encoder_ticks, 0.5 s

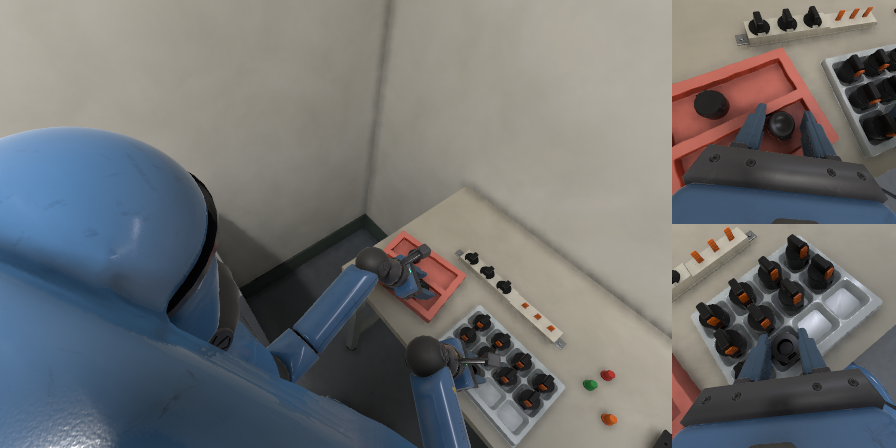R joints -44 -5 100 -42 -94 -93, 417 -98 812, 46 -49 -74, -72 -69 0, 38. L joints -3 -4 100 30 -63 135, 527 95 823, 52 -47 -72, -67 -74 0, 49. Torso joints 686. Base. Camera 88 46 1603, 47 37 -80, 62 -78 0
1546,1992,3187,1565,976,984,38,2017,2004,3187,2389,1333,3582,49,686,0,0,2048

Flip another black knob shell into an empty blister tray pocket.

1546,1993,3193,1565,971,979,53,2017,2004,3194,2387,1327,3585,33,686,0,0,2048
